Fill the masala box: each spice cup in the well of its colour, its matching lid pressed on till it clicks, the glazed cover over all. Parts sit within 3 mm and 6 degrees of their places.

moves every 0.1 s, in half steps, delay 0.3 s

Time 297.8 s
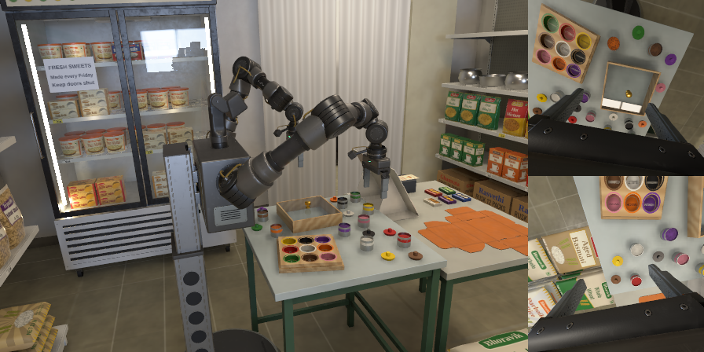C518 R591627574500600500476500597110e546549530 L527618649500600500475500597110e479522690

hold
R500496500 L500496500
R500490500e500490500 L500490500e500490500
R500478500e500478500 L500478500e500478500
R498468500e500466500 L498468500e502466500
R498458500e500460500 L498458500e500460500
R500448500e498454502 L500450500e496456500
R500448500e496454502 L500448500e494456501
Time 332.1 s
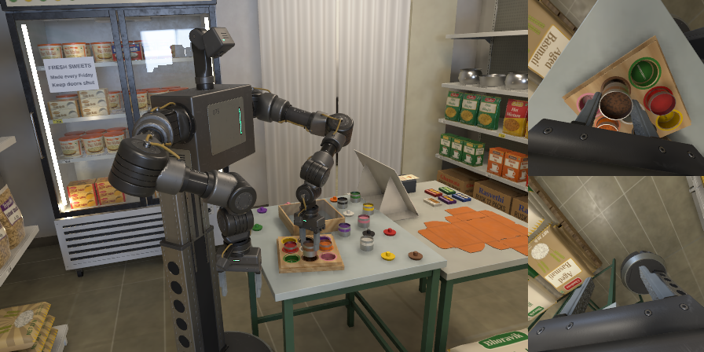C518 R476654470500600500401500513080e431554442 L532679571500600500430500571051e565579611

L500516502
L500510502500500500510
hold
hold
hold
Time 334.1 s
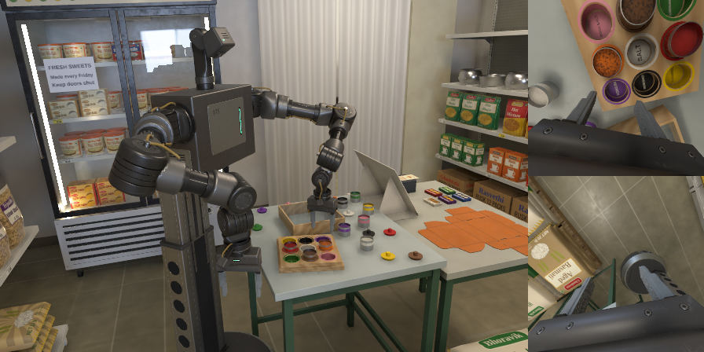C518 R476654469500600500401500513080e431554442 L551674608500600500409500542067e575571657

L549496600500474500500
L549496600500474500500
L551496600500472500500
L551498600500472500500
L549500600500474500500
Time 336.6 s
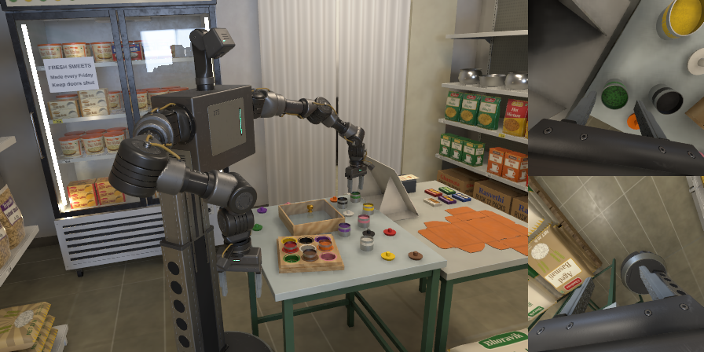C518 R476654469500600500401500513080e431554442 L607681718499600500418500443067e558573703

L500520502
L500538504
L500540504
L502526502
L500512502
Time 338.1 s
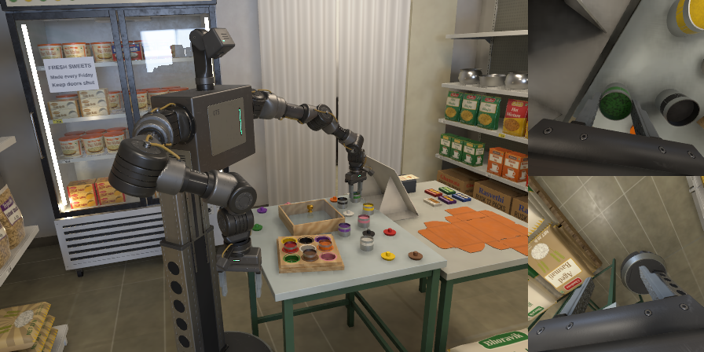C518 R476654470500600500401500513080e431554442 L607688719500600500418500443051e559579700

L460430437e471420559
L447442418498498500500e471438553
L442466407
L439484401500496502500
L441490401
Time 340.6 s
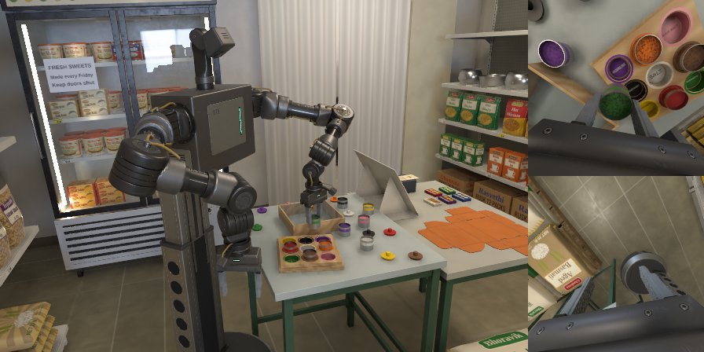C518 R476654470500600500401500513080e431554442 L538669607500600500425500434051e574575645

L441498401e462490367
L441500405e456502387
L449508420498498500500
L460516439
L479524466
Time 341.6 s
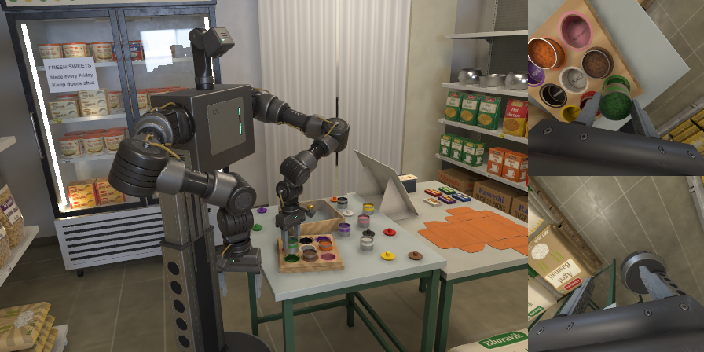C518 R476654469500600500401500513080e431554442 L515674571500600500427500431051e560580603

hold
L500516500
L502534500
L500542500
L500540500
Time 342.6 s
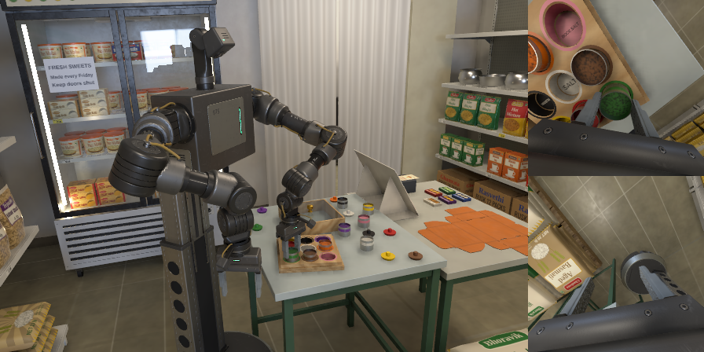C518 R476654469500600500401500513080e431554442 L515685570500600500427500431051e558588604

L500502500500500500500
hold
L500496500
L500478502
L505460506
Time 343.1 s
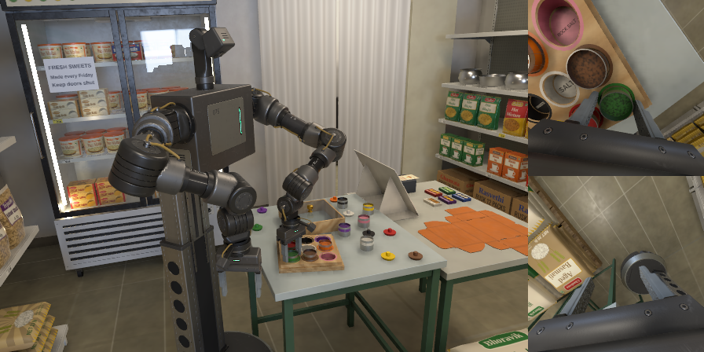C518 R476654469500600500401500513080e431554442 L515687570500600500428500431061e557589604

L520456524
L540462547500500500506
L560472567e549464574
L571482580e550464592
L576488586
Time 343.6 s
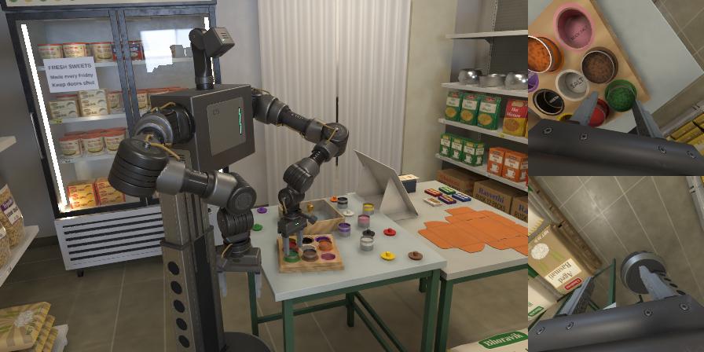C518 R476654469500600500401500513080e431554442 L519678575500600500428500431061e563583609

L578488585
L576488586
L576490586
L576492586
L578494587
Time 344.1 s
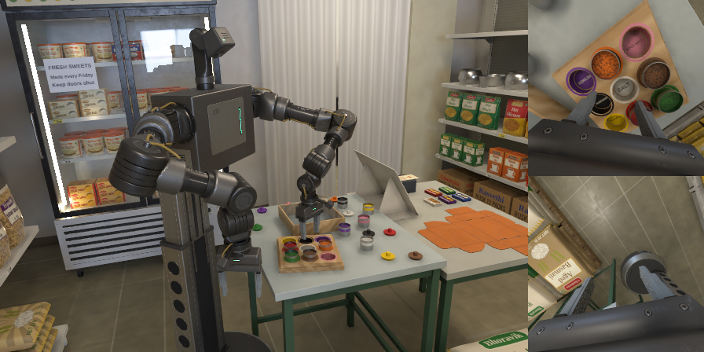C518 R476654469500600500401500513080e431554442 L539674596500600500428500431067e574575636

L578494587e498470609
L576496586e493468601
L576496584
L578496585
L578498585
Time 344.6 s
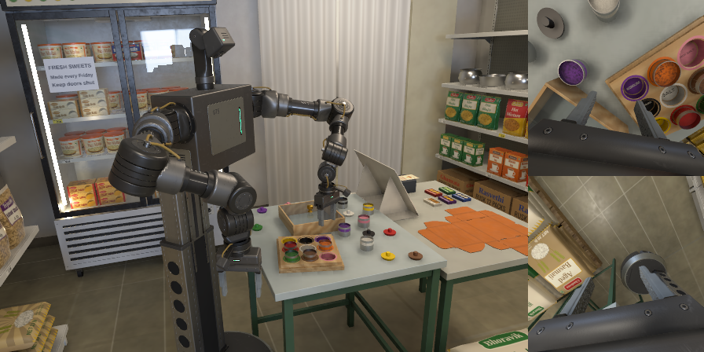C518 R476654470500600500401500513080e431554442 L559673618500600500428500431067e575567665

L578500585
L576502586
L576502586
L578504585
L578506585
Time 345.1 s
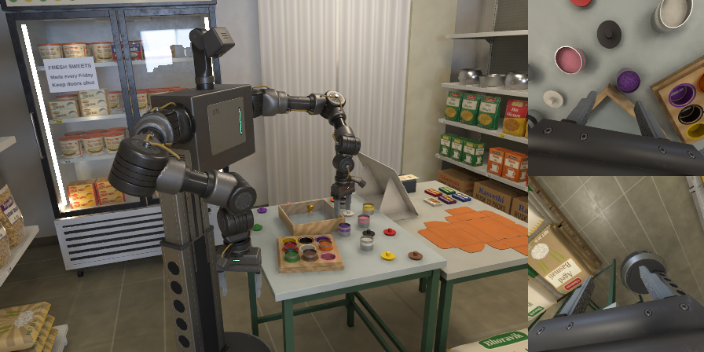C518 R476654470500600500401500513080e431554442 L579673640500600500427500431067e569563686

L576508586
L576508586
L576508588
L576510584
L565514571
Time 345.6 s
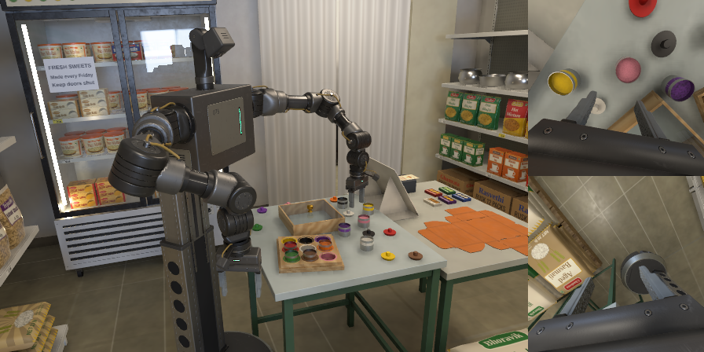C518 R476654470500600500401500513080e431554442 L599674662500600500428499431067e566563694

L551520554
L531524531
L513526515
L502516504
hold
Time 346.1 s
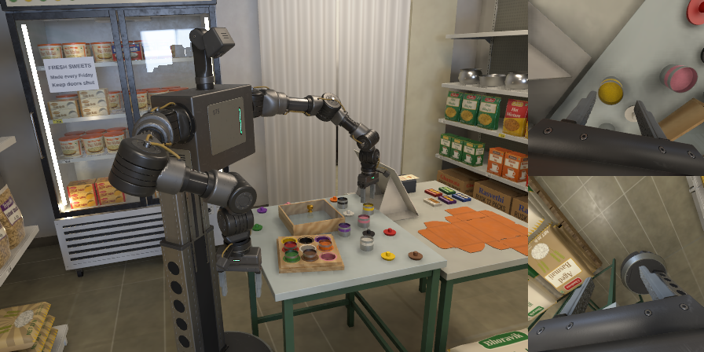C518 R476654470500600500401500513080e431554442 L614679678500600500428499431067e567568689

hold
L500520500
L502538502
L500540502
L502526500
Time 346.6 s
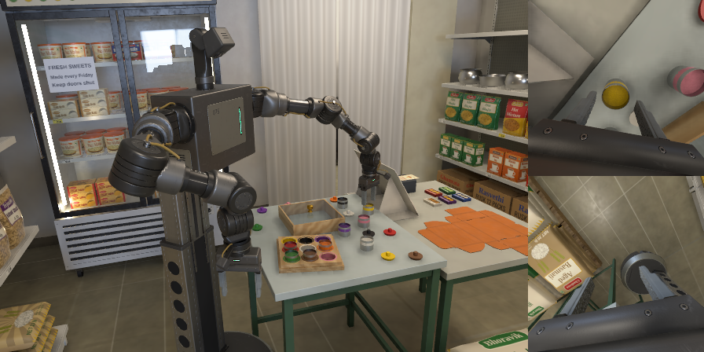C518 R476654470500600500401500513080e431554442 L614682679500600500428500431067e567571688

L500514498
hold
hold
L500498502500500500460
L500500502500500500460
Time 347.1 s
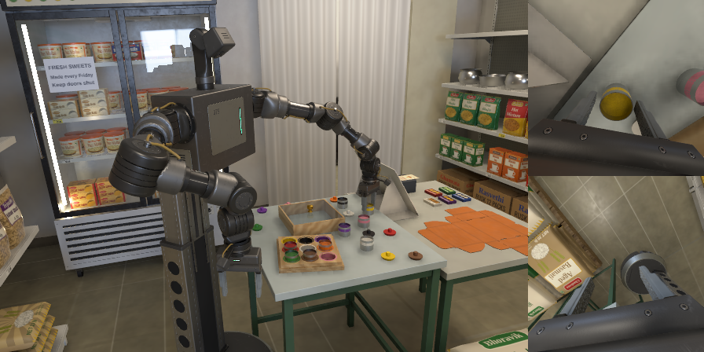C518 R476654470500600500401500513080e431554442 L614688679500600500428500431067e567576684

L500500500500500500460
L500500500500500500460
L498496498500500500490
L491484493500500500490
L478468484500500500490
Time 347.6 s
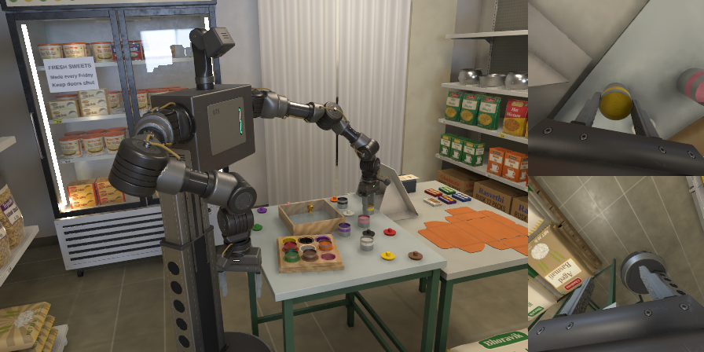C518 R476654470500600500401500513080e431554442 L614688679500600500428500431051e567576685

L455458464
L431454448
L418456437
L414458435
L414460435
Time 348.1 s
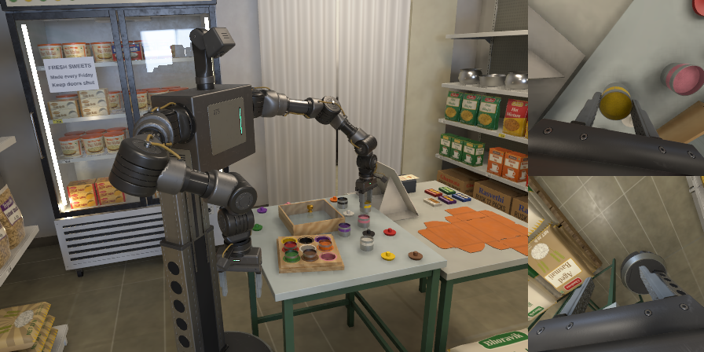C518 R476654470500600500401500513080e431554442 L606681673500600500428500431051e565568693

L414464435
L414476433e504490496
L410488432e512498479
L407496430
L407498430
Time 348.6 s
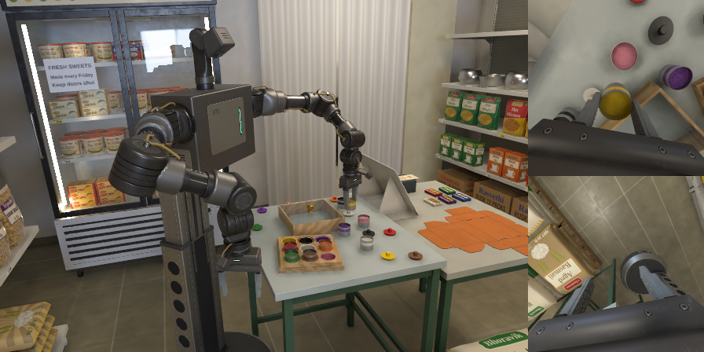C518 R476654470500600500401500513080e431554442 L584671656501600500428500431051e563563699

L409498430
L410498432
L410498432e529520423
L408498432
L409496430
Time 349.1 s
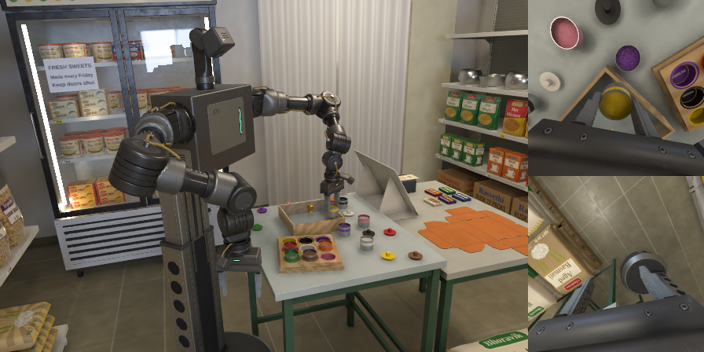C518 R476654470500600500401500513080e431554442 L560670638500600500428500431051e568566688

L409494430
L409496430
L410496432
L410498432e496526342
L412500434
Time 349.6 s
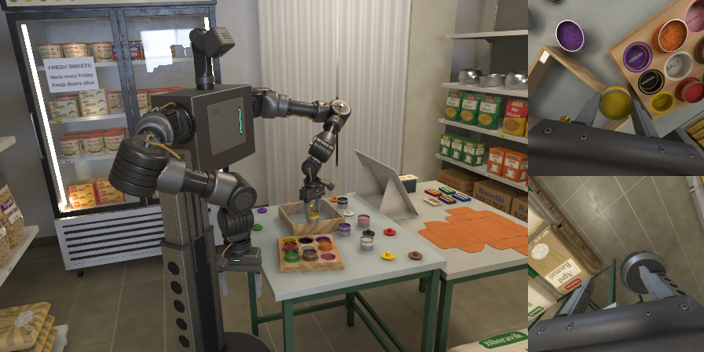C518 R476654470500600500401500513080e431554442 L536670620500600500428500431051e574574661

L427508444
L444518459
L470524479
L488524495
L498516502
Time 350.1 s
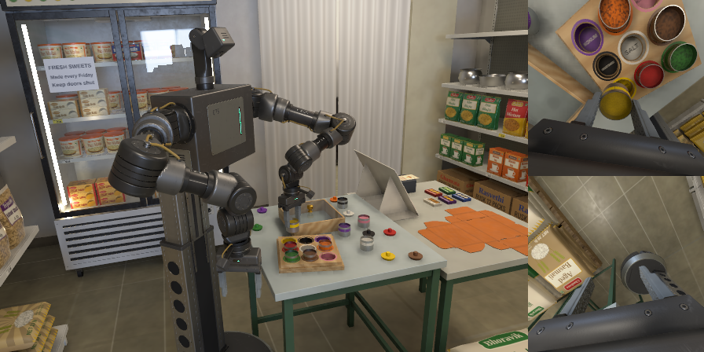C518 R476654469500600500401500513080e431554442 L516671605500600500428500431051e570581627

hold
hold
L500498498
hold
hold
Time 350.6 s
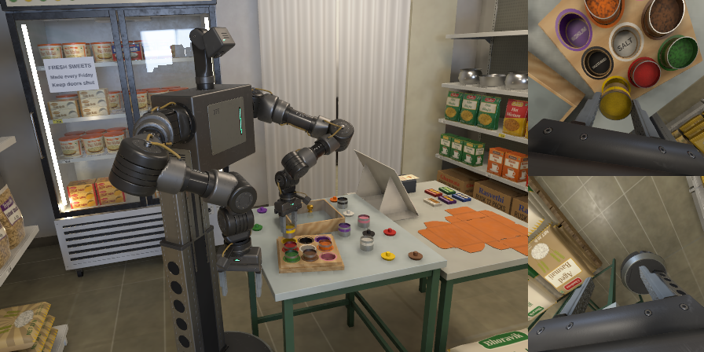C518 R476654470500600500401500513080e431554442 L515675605500600500428500431051e568585626

L500516500
L500534500
L500542500
L500540500
L500534500
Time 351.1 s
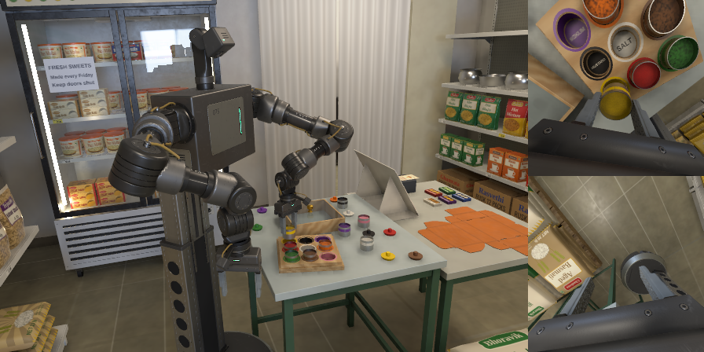C518 R476654470500600500401500513080e431554442 L515678604500600500428500431051e568588627

L500526500
L500516500
L500510500500500500510
hold
hold
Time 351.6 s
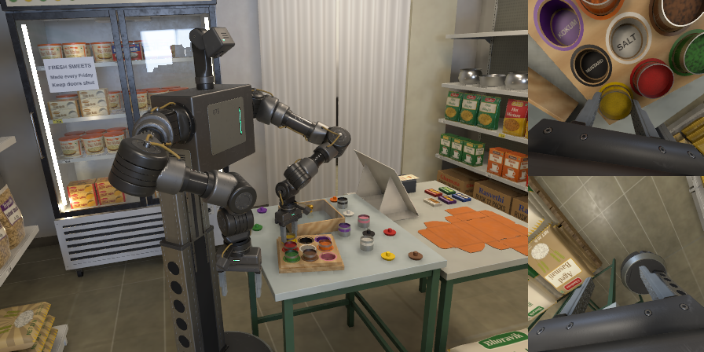C518 R476654470500600500401500513080e431554442 L515686604500600500427500431051e566594631

hold
L500496500
L502478500
L508458499
L534452495
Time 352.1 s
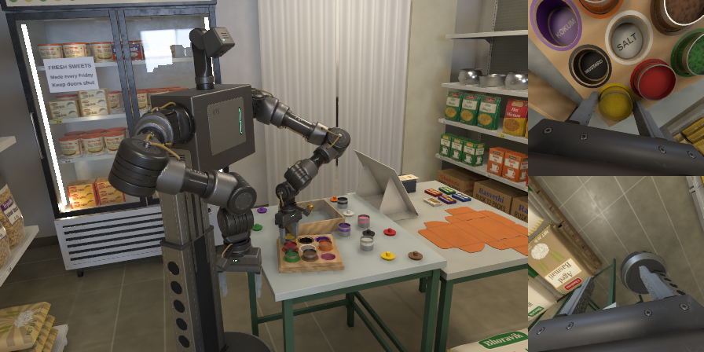C518 R476654469500600500401500513080e431554442 L515686604500600500428500431061e566594631

L564456492500498500506
L591466490e530436548
L608476490e527438556
L615484488
L615486488500498500500
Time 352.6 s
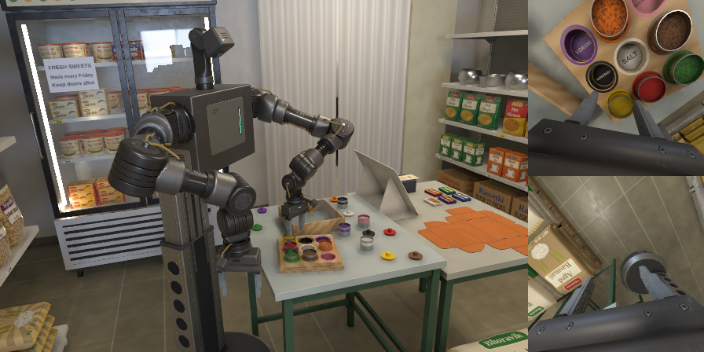C518 R476654469500600500401500513080e431554442 L526676602500600500428500430064e572582636

L615490488
L617494488
L617500488
L617504486500498498500
L615508488e503486484
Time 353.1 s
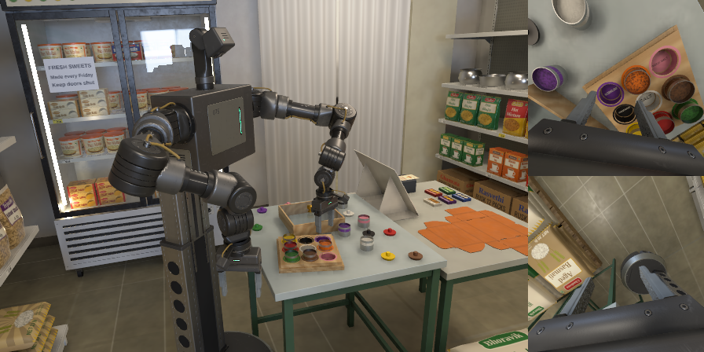C518 R476654469500600500401500513080e431554442 L556673599500600500429500430067e575572647

L609512486e500494476
L597518489e498506472
L574524491500498500500
L544528496
L520528498
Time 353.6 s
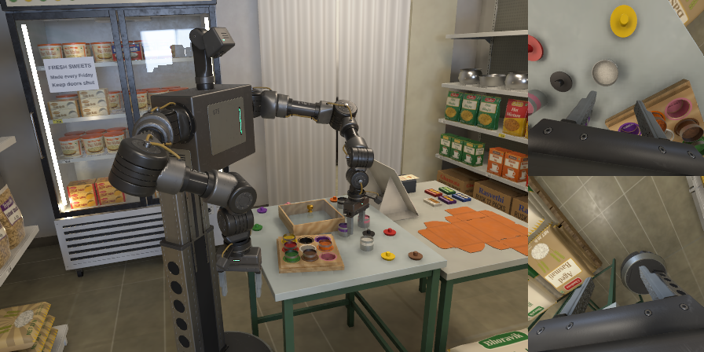C518 R476654469500600500401500513080e431554442 L585676596500600500429500429067e575570644

L504518502
L500506500
hold
hold
hold
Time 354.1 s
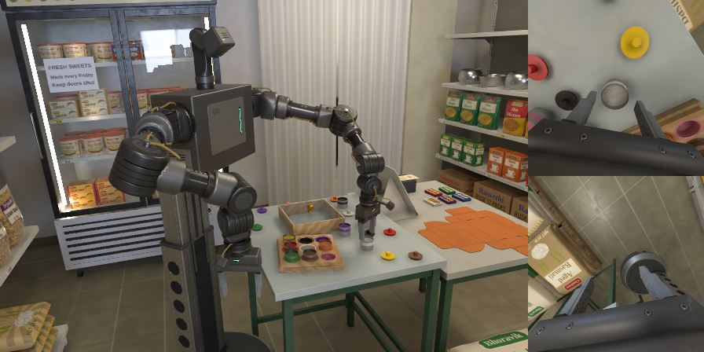C518 R476654470500600500401500513080e431554442 L591681595500600500430500429067e574573640

L502520502
L502536504
L500538504
L500526502
L500514500
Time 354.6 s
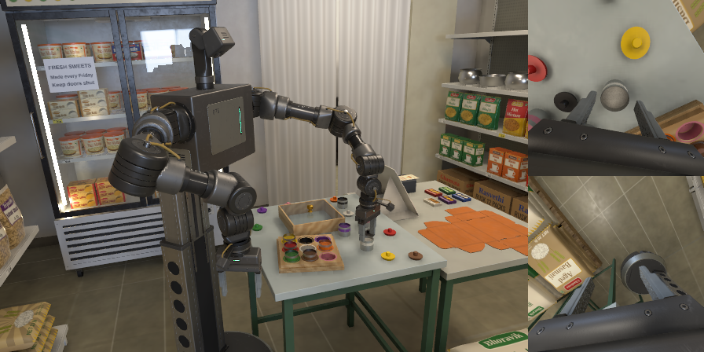C518 R476654469500600500401500513080e431554442 L591685595500600500430500429067e574576639

L500504500
hold
L500500500500500500460
L500500500500500500460
L500500500500500500460
L500500500500500500460
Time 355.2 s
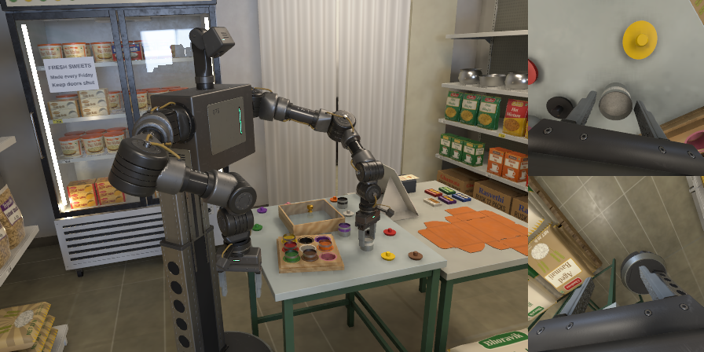C518 R476654469500600500401500513080e431554442 L591688596500600500430500429067e573579638

L500498500500500500490
L500498500500500500490
L498496500500500500490
L490484499
L478468498
L451458492
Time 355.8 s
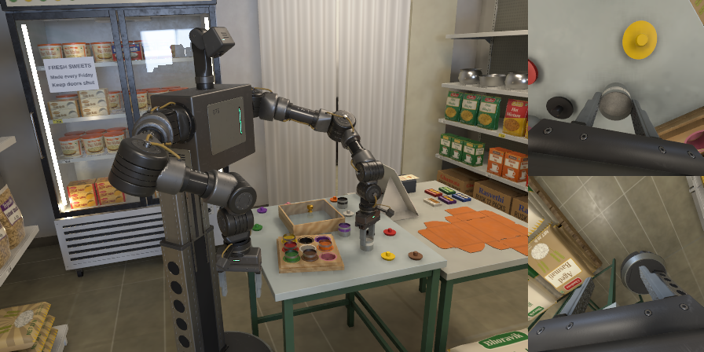C518 R476654469500600500401500513080e431554442 L591688596500600500430500429051e573578638

L423454489
L406452486
L404454486500500500500
L400462487e503484490
L398470485e500492476
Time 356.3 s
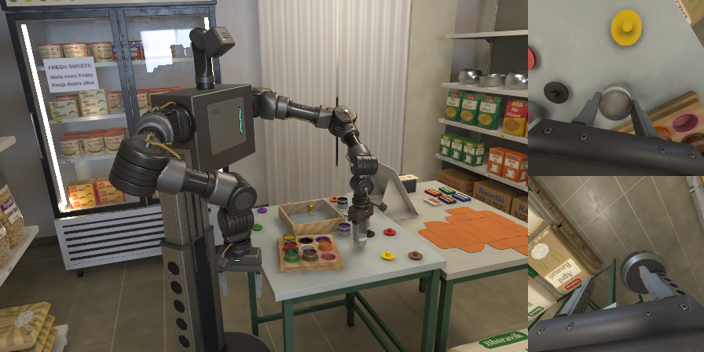C518 R476654470500600500401500513080e431554442 L579679594500600500430500429051e575573643

L396480485e497500466
L392488485
L394492485
L400494485
L419502487
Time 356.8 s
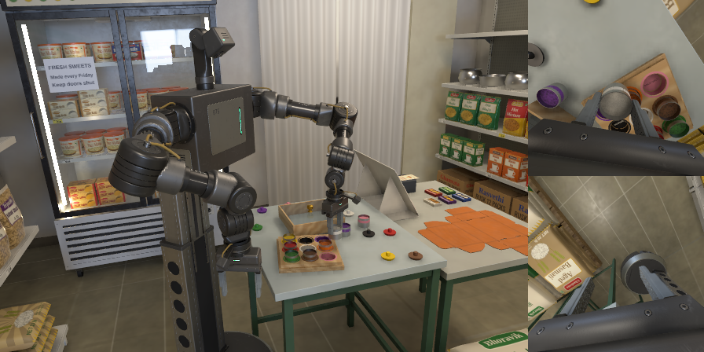C518 R476654469500600500401500513080e431554442 L554671590501600500430500429051e575572637

L441512491
L468522497
L486522499
L496516500
hold
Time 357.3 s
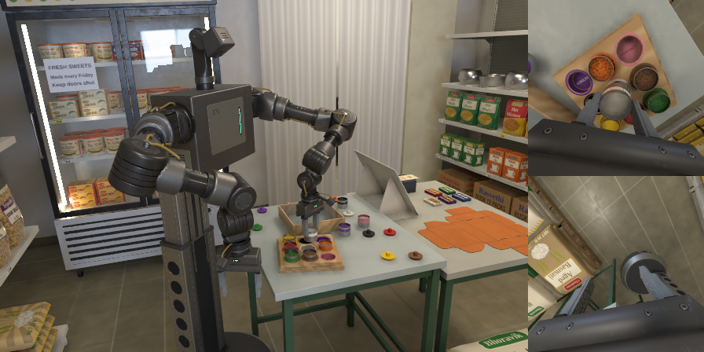C518 R476654469500600500401500513080e431554442 L533672587500600500430500429051e571577626

hold
hold
L500516502
L502534504
L500544504
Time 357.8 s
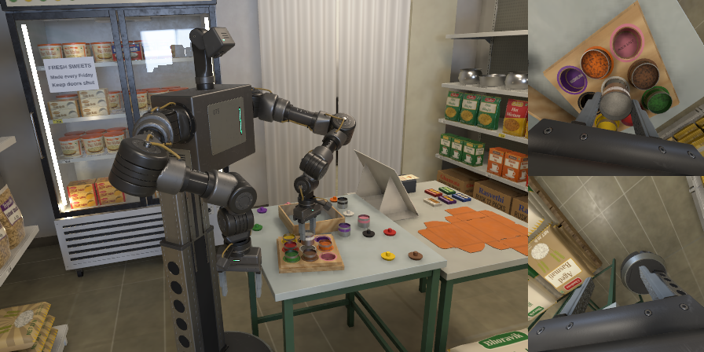C518 R476654470500600500401500513080e431554442 L532675587500600500430500429051e570579626

L502540502
L500534500
L500526500
L500516500
L500510500500500500510
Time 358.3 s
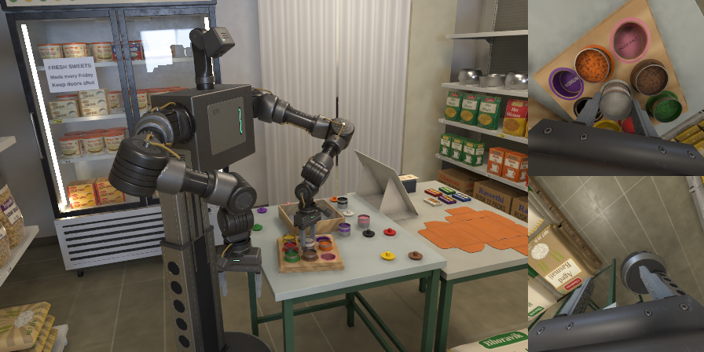C518 R476654470500600500401500513080e431554442 L532683588500600500430500429051e568586627

hold
hold
hold
L500496500
L500480502
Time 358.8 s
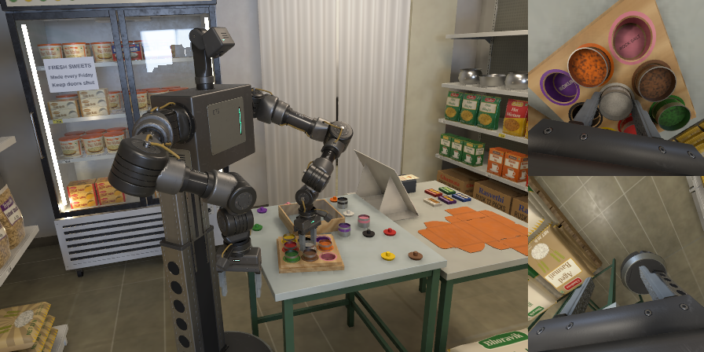C518 R476654470500600500401500513080e431554442 L532687588500600500430500429061e568588628

L503462506e512470501
L512456523e520462520
L520460546500500500506e522466548
L533470573e525468582
L544480590e521470603
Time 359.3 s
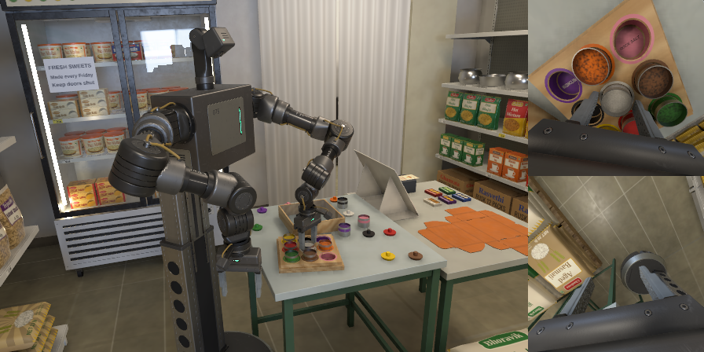C518 R476654469500600500401500513080e431554442 L533681588500600500430500429061e570583629

L547486598e514474617
L547488600e507472622
L547488598
L547490598
L547492598
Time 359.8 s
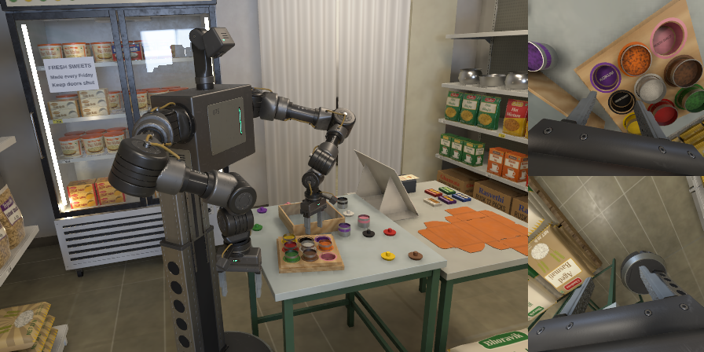C518 R476654470500600500401500513080e431554442 L542675609500600500430500429067e574575655

L545494598
L547494600
L547496600e459472606
L547498598e458472590
L547498598
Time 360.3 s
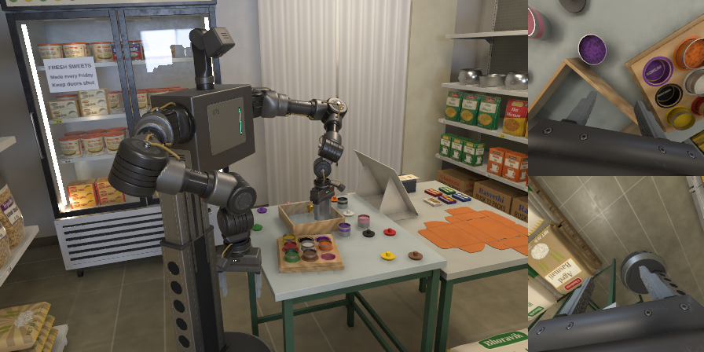C518 R476654469500600500401500513080e431554442 L555673634500600500430500429067e568569686

L549500598
L547502598
L547504600
L547506598
L547506598
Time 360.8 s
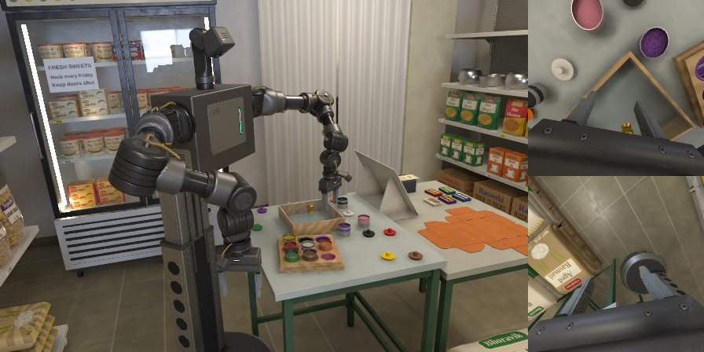C518 R476654469500600500401500513080e431554442 L567673660500600500430500429067e557563708

L547508598
L547508596
L545512594
L537516579
L529522560e505502493
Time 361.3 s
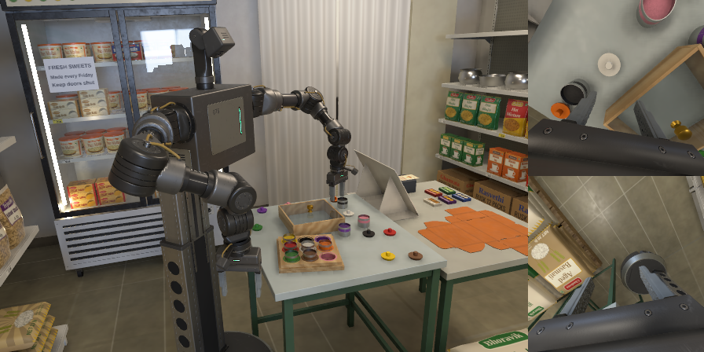C518 R476654470500600500401500513080e431554442 L579674685500600500430500429067e548561717

L517526535e509508489
L509524515
hold
L500504500
hold
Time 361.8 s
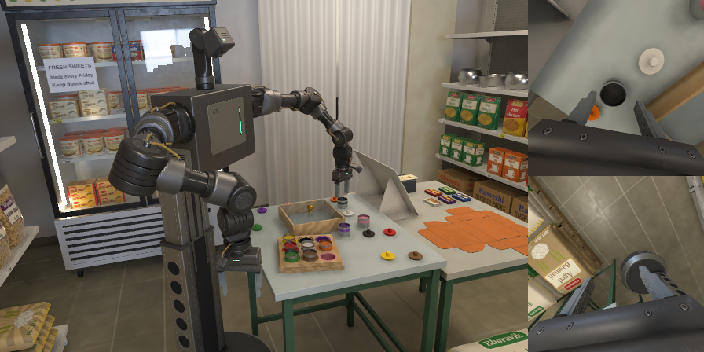C518 R476654470500600500401500513080e431554442 L587680701500600500430500429067e549563716

hold
hold
L500520502
L500538502
L500538500
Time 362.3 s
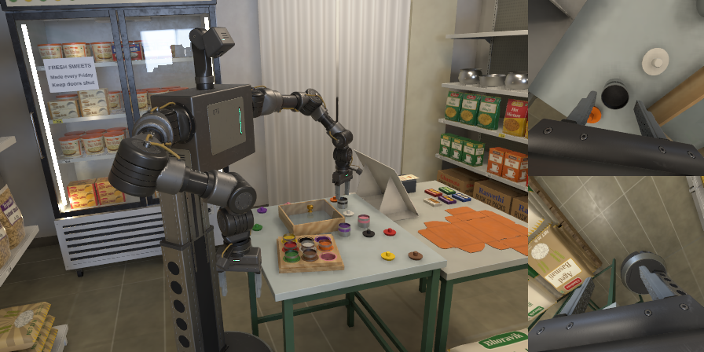C518 R476654470500600500401500513080e431554442 L587681701500600500430500429067e549564716

L502526500
L500512500
hold
hold
L500500500500500500460
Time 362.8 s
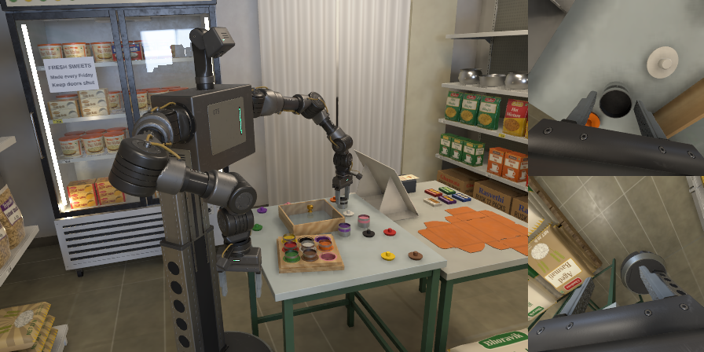C518 R476654470500600500401500513080e431554442 L587688701500600500430500429067e552568712

L500500500500500500460
L500500500500500500460
L500500500500500500490
L500496500500500500490
L495482492500500500490
